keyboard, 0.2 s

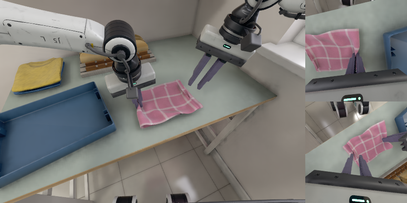R 149 295 330, -24 97 7, -92 -25 30, 23. L -54 373 300, 4 98 18, -93 11 -36, 3. Base. Head -2 50. Camera 389, 0 77 64, 100 0 0

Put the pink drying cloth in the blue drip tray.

L> x3
